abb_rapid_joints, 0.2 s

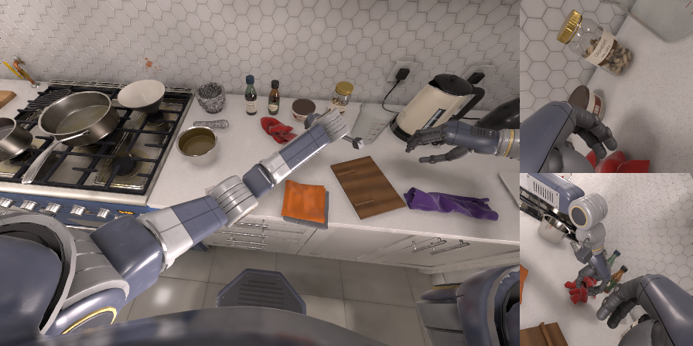R joints 82 77 -81 67 136 -81 -82, 475 -389 630, 20 38 -90, 42 80 43, 35, tips 15 22 124, 24 72 125, 6 72 125, -10 41 66, -21 39 59. L joints -33 55 -21 46 -17 -70 30, 616 -134 510, 16 23 -96, -95 29 -9, 26, tips 15 -27 124, 24 -68 125, 6 -67 125, -9 -40 66, -21 -39 60. Torso joints 680. Base. Head 6 57. Camera 103 4 1050, 54 5 -84, 10 -100 0
T_ROB_R: MoveAbsJ [81.5,76.7,-81.3,67.3,135.7,-80.6,-82.1], vmax, fine, tool0;
T_ROB_R: g_MoveTo 34.5;
T_ROB_R: Set_thumb [14.7,22.4,124.0];
T_ROB_R: Set_index [23.9,72.2,124.8];
T_ROB_R: Set_middle [6.1,71.6,125.1];
T_ROB_R: Set_ring [-9.8,40.7,65.6];
T_ROB_R: Set_little [-21.4,39.4,59.4];
T_ROB_L: MoveAbsJ [-32.8,55.3,-20.6,46.1,-17.1,-69.7,29.8], vmax, fine, tool0;
T_ROB_L: g_MoveTo 26.0;
T_ROB_L: Set_thumb [15.2,-26.6,124.2];
T_ROB_L: Set_index [23.5,-68.1,125.2];
T_ROB_L: Set_middle [6.3,-67.1,124.7];
T_ROB_L: Set_ring [-9.5,-40.0,66.0];
T_ROB_L: Set_little [-21.4,-39.5,59.6];
Set_torso [679.8];
Set_base [0.0,0.0,0.0];
Set_head [5.6,57.3];

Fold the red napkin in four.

T_ROB_R: Set_thumb [14.8,22.2,124.0];
T_ROB_R: Set_index [23.9,72.3,124.8];
T_ROB_R: Set_middle [6.0,71.6,125.1];
T_ROB_R: Set_ring [-9.8,40.7,65.7];
T_ROB_R: Set_little [-21.2,39.5,59.1];
T_ROB_L: MoveAbsJ [-33.5,57.6,-19.0,40.3,-16.2,-68.4,32.9], vmax, fine, tool0;
T_ROB_L: g_MoveTo 27.0;
T_ROB_L: Set_thumb [15.2,-25.7,124.1];
T_ROB_L: Set_index [23.6,-68.4,125.2];
T_ROB_L: Set_middle [6.3,-67.5,125.3];
T_ROB_L: Set_little [-21.3,-39.6,59.3];
Set_base [-0.1,0.0,0.0];
